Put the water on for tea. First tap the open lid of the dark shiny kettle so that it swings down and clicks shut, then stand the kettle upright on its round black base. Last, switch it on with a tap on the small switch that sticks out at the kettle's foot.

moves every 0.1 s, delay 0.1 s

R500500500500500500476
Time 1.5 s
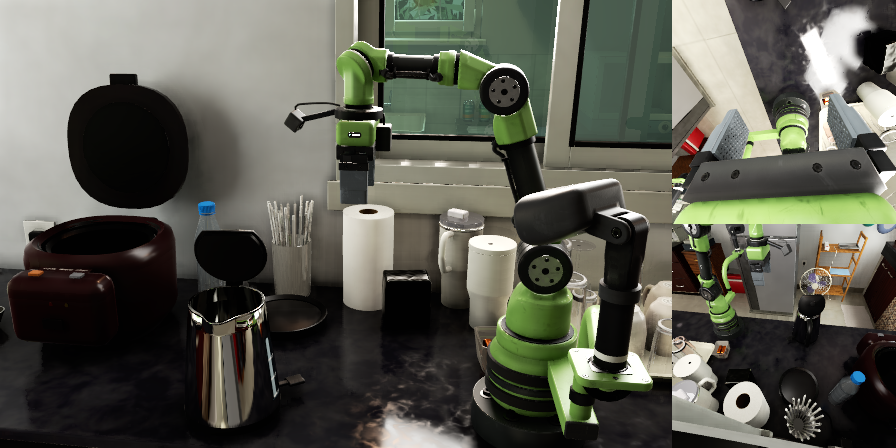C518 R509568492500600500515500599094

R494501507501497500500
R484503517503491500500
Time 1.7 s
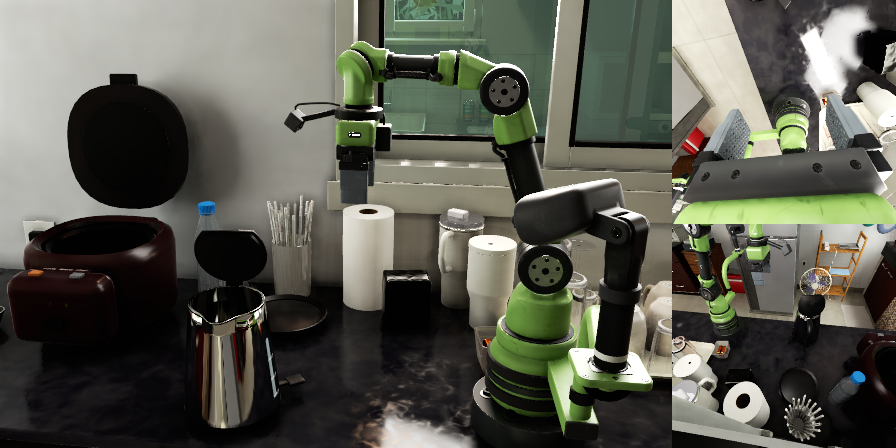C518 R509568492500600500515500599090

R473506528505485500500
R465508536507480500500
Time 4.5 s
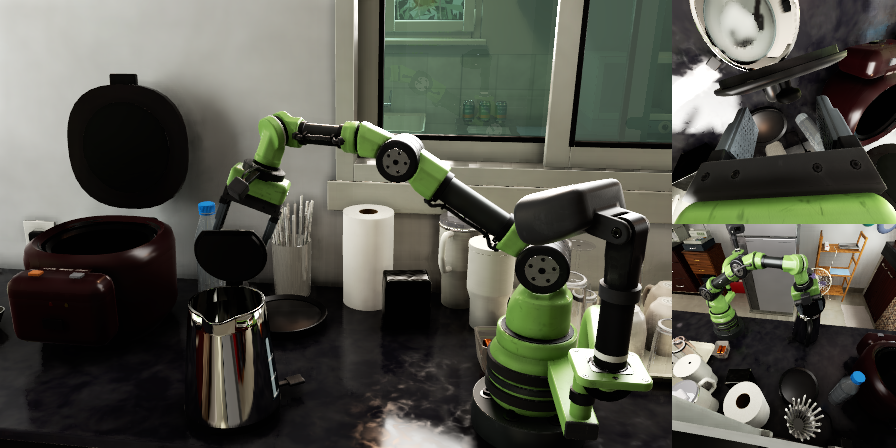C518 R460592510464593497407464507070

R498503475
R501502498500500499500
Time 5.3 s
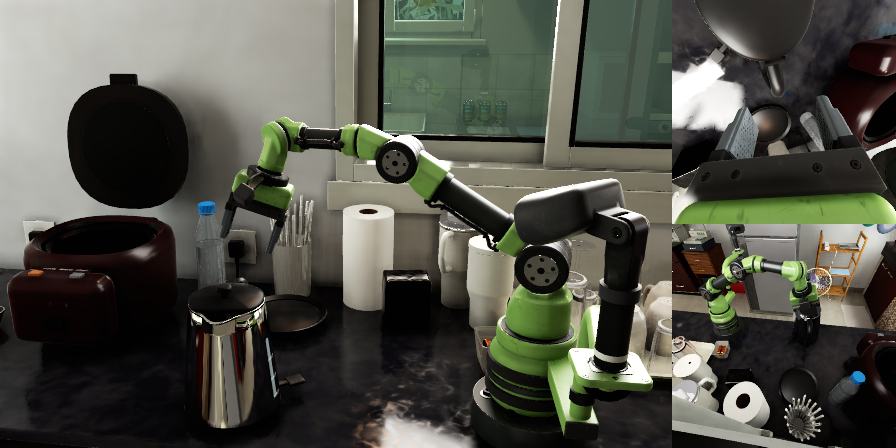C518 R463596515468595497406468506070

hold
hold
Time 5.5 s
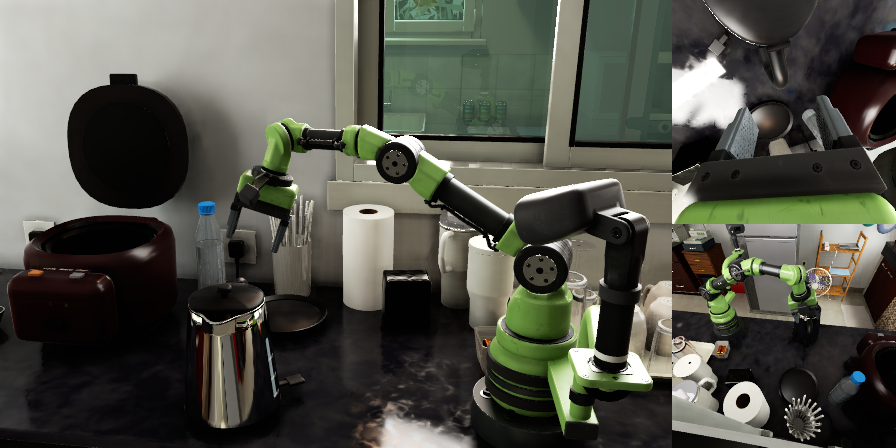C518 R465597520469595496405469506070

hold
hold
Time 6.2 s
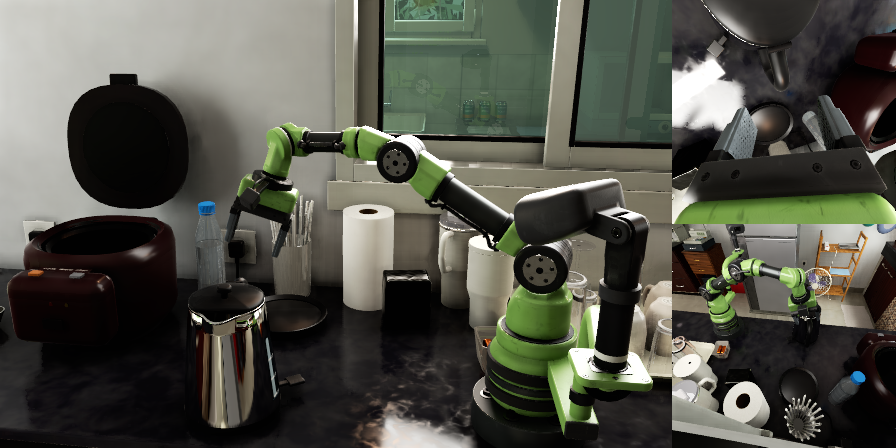C518 R464600519467594494406468506073

R482547479487495508500
R482545482489495507500
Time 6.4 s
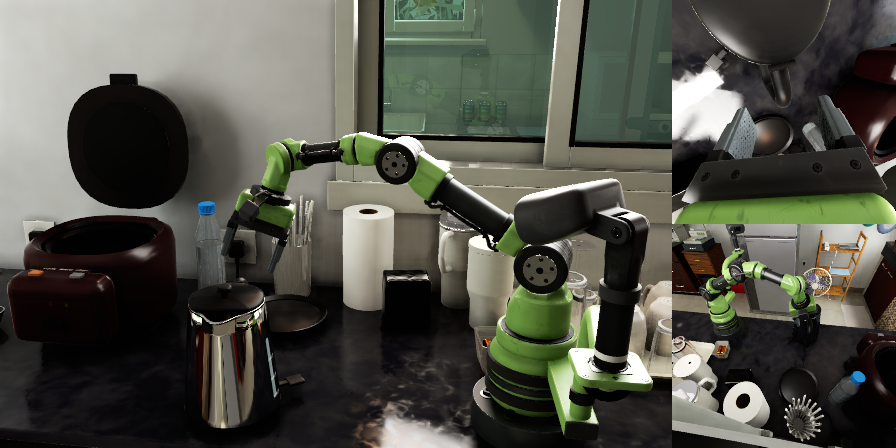C518 R462606515464593487407465506073

R483540487493497505500
R485534490496498503490
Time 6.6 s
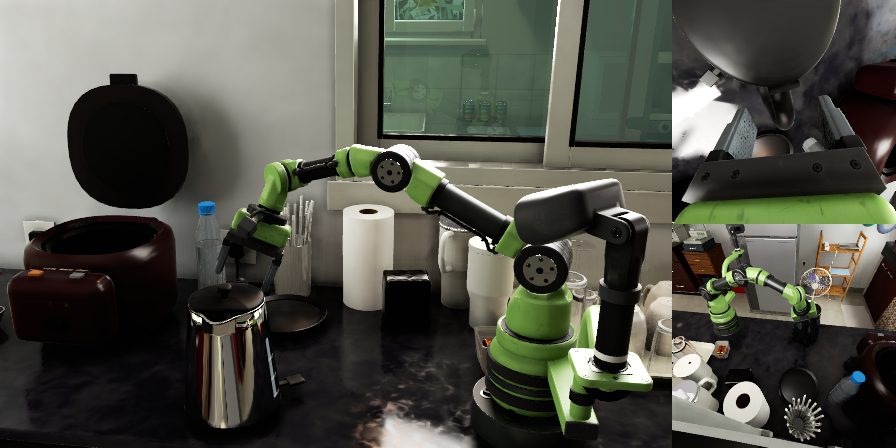C518 R459614512461590480408461506073

R488526494
R491519496
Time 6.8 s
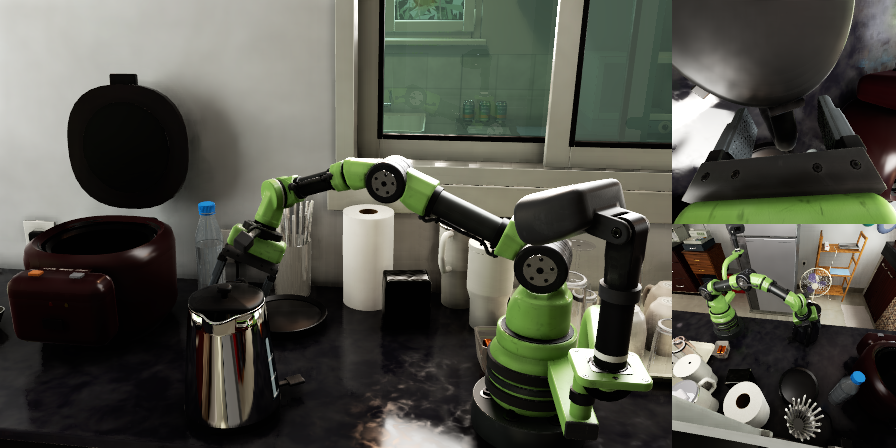C518 R457619511460589477409460506072

R495511498
hold
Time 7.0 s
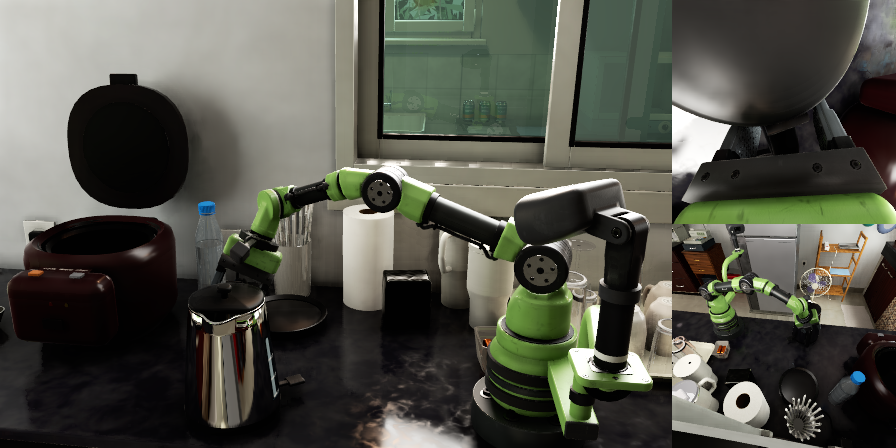C518 R455622510459588477409459505063

hold
R500501500500500500460
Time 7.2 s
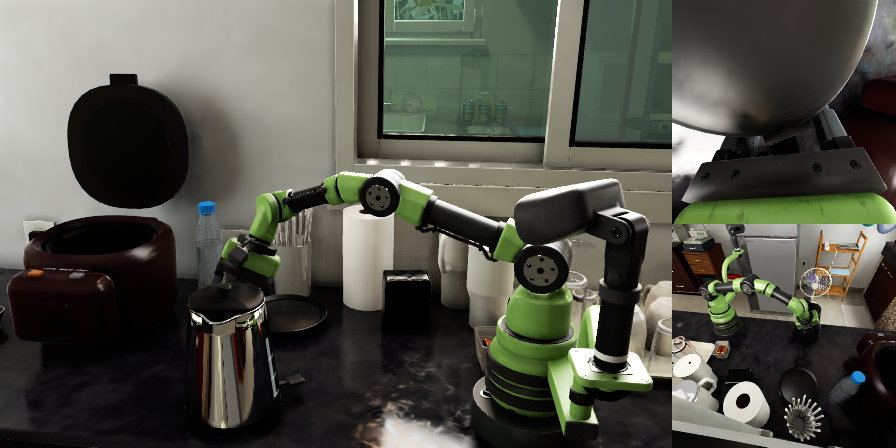C518 R455624510459588476409459505063

R500501499500500500460
R500500499500500500460
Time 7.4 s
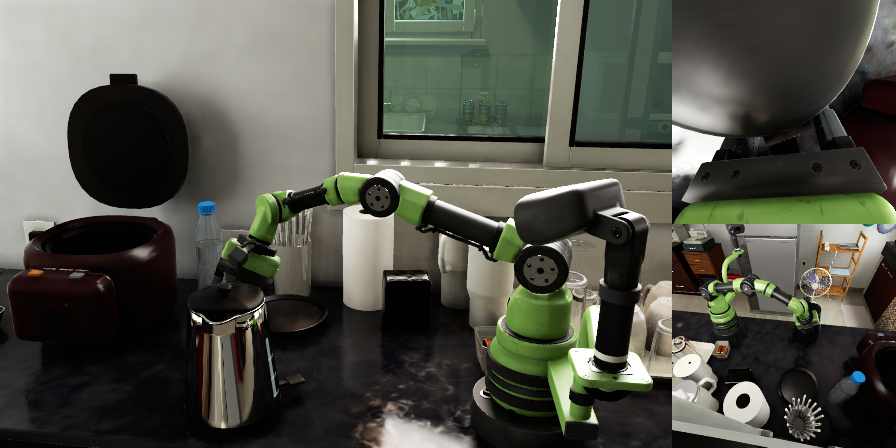C518 R455624510459588477409459505057

R499500498500500500465
R499500499
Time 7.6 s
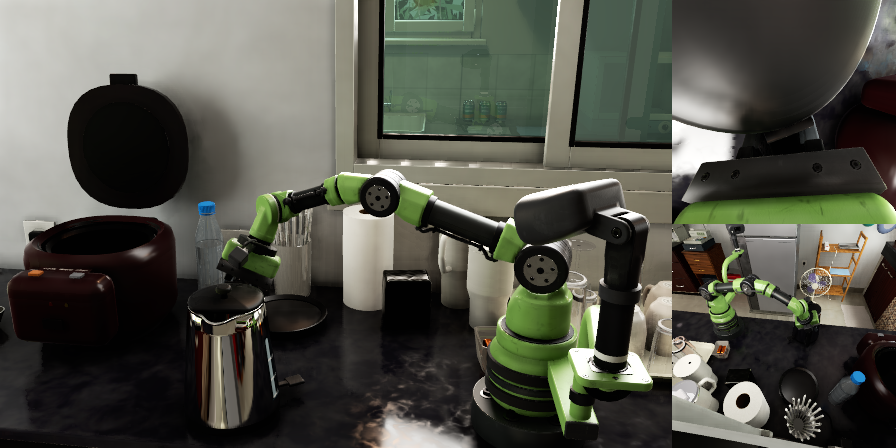C518 R455624510459588477409459505028

hold
R500499499
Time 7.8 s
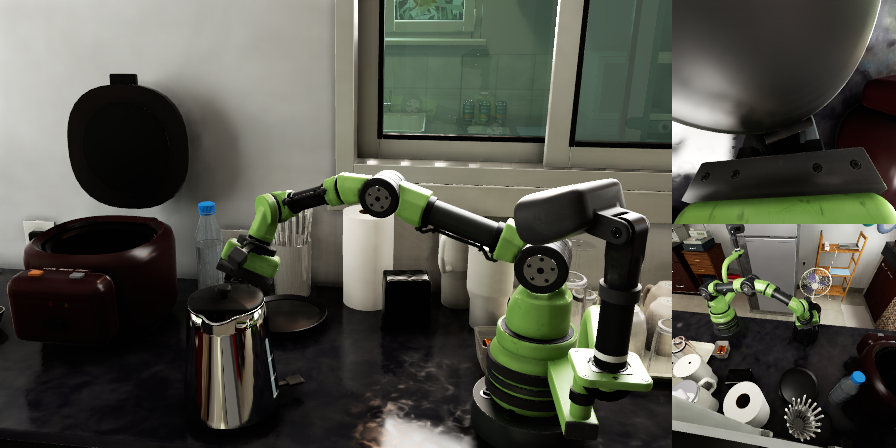C518 R455624510460589477409460505028

R500495499499500501500
R500490499498500501500
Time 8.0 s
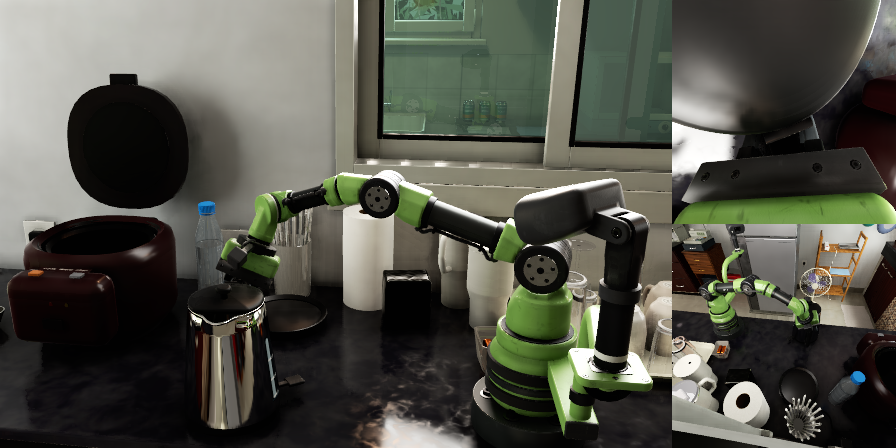C518 R455624510460589477409460506028

R500482499
R502474499
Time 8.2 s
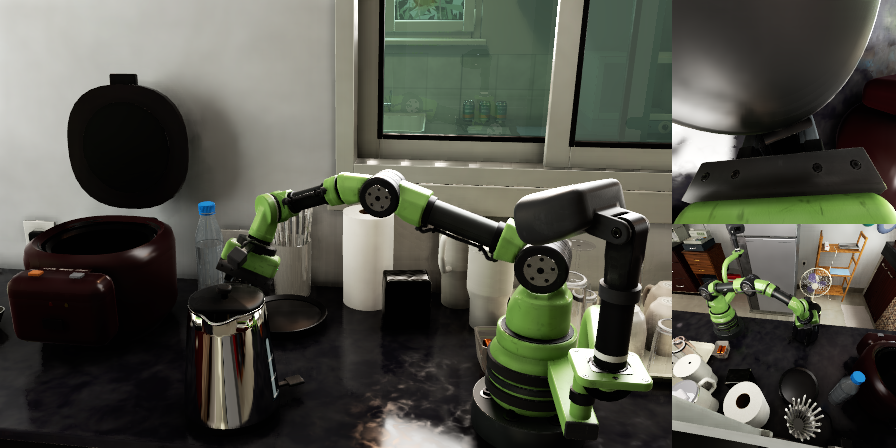C518 R455624510460589477408460506027

R504470500
R508470497
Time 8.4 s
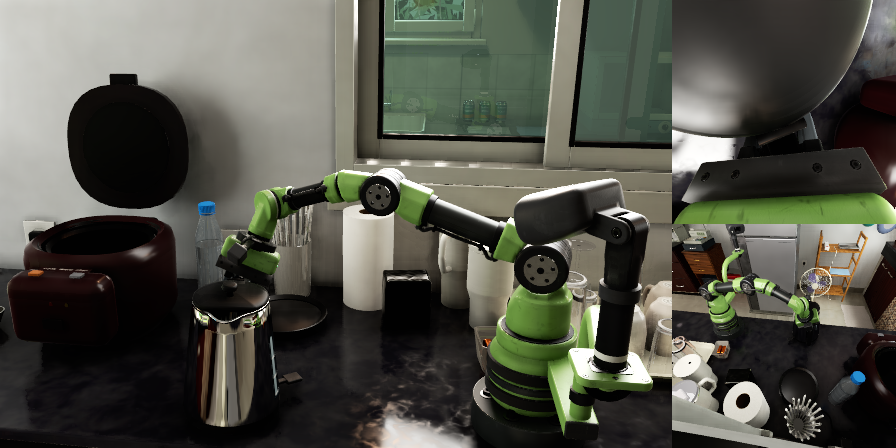C518 R455622510460589478408460505026

R508474498
hold
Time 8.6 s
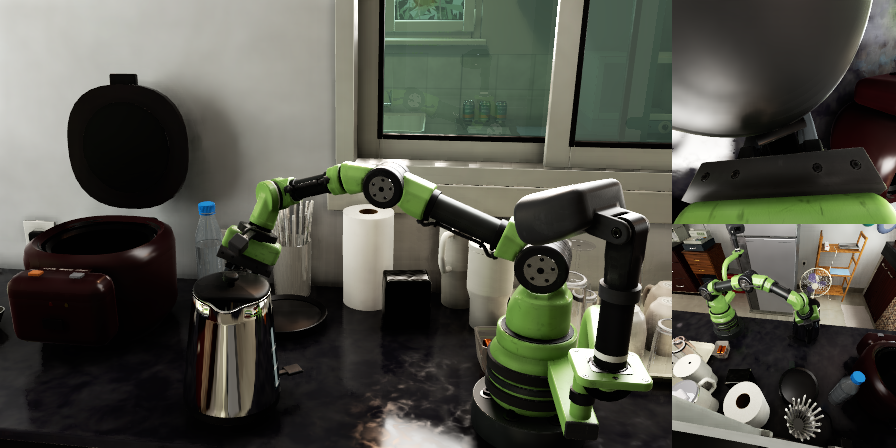C518 R456617509460589478409460505026

hold
hold
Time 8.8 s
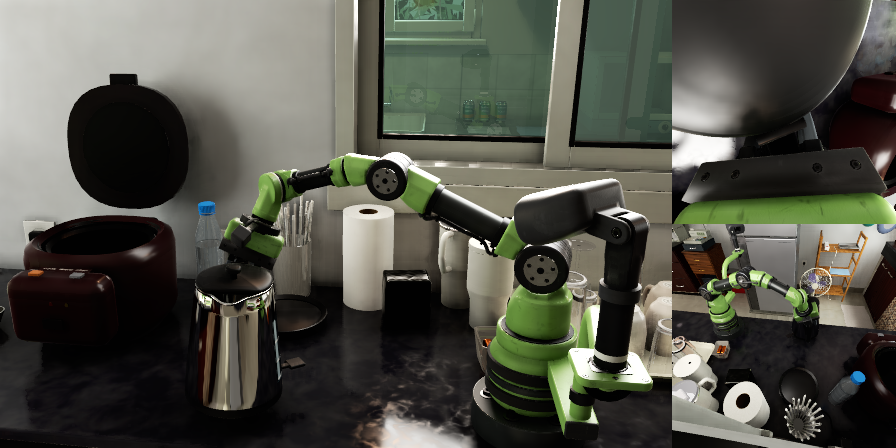C518 R456615509459589478409459505026

hold
R501496499495500500500
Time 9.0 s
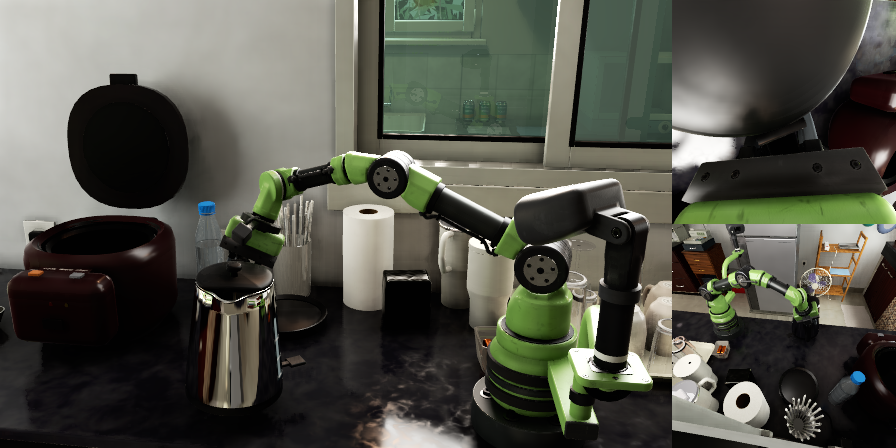C518 R457614509459589478409459505026

hold
R501496499494500500500
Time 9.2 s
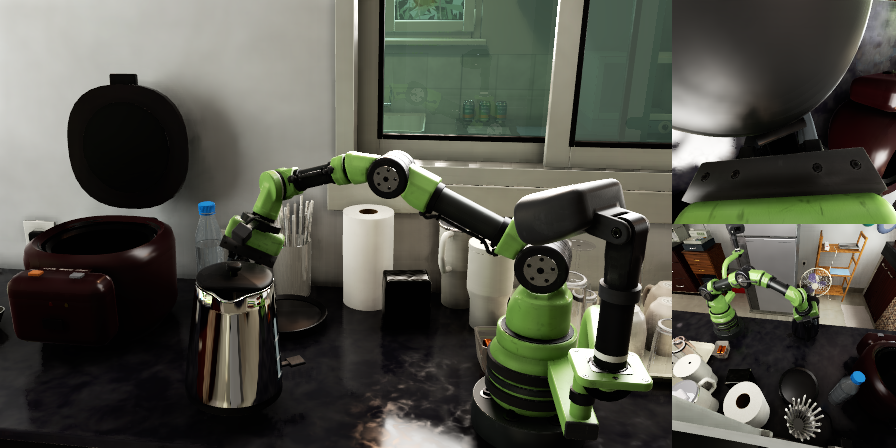C518 R457614509459589478409459505026

hold
hold
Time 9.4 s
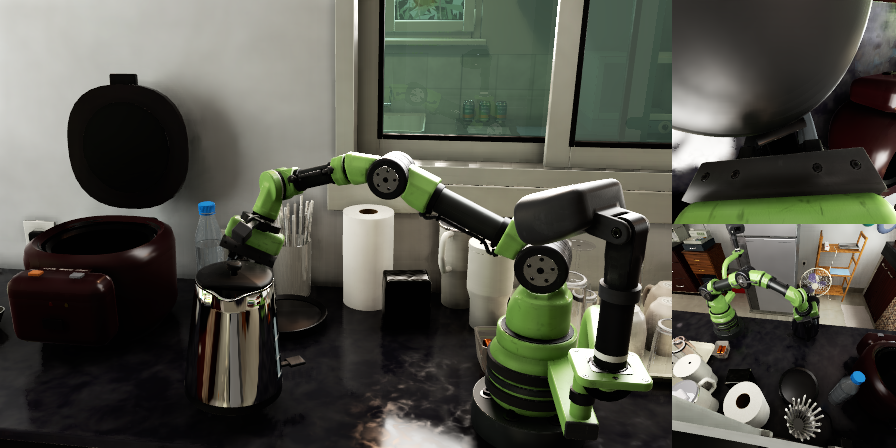C518 R457614509459588477409459505026

hold
R506496507496504499500
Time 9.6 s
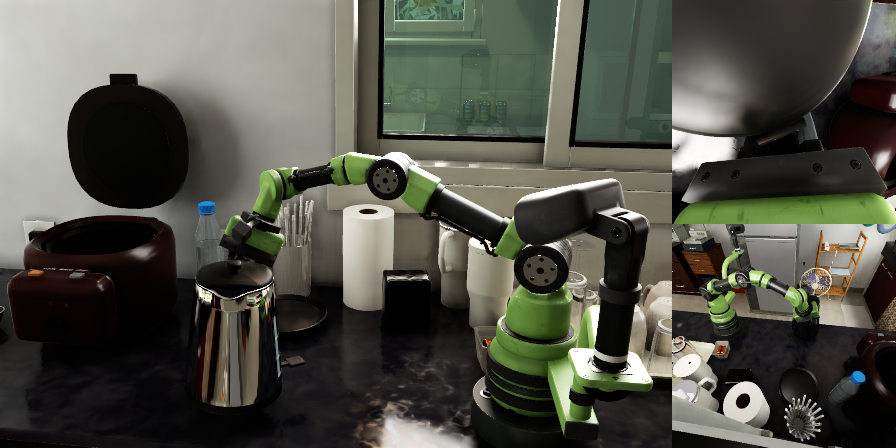C518 R457614509459588476409459506026

R511495514496509499500
R516494524496515498500
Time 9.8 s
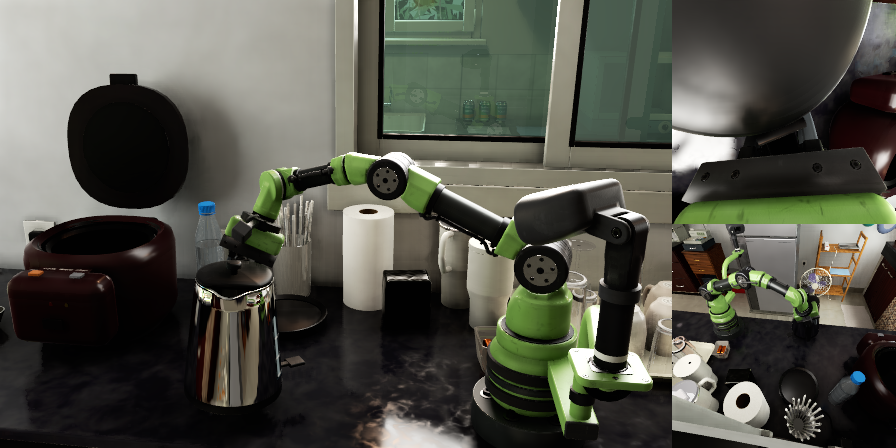C518 R457614509459588476409459506026

R520493530496519497500
R524493535495521497500
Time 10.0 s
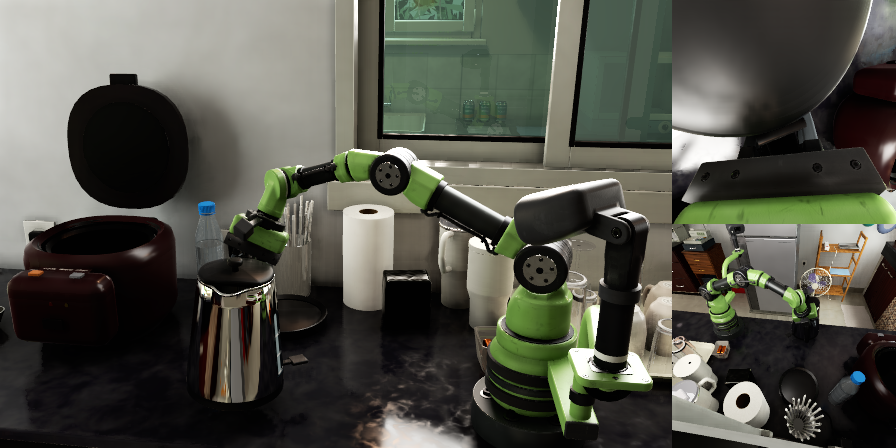C518 R458614511458588478409460511026

R526494538496523497500
R527494539496524497500
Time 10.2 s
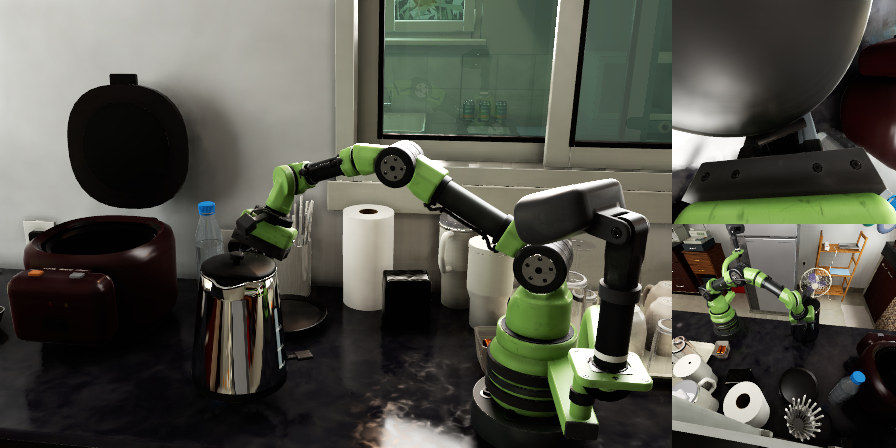C518 R462613518457589483411462523026

R526494539497525497500
R526494538497525497500
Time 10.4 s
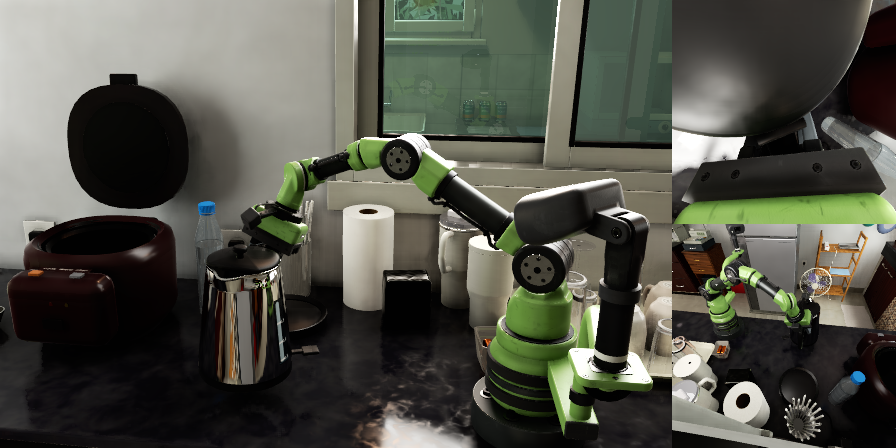C518 R466613524457589489414463535026

R526494538497525498500
R526495537497525499500
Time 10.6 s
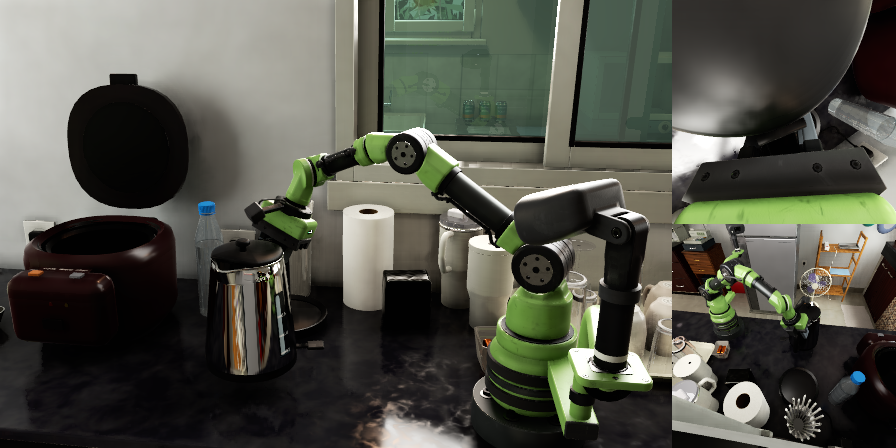C518 R469612529457590493417464543026

R525495536497525500500
R524496535497525501500
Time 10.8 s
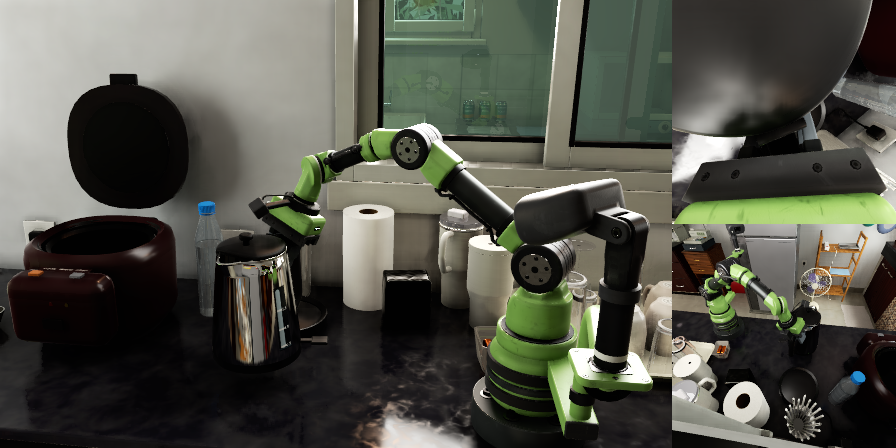C518 R474612536458591500425466557026

R523496534497525501500
R522496532497525501500
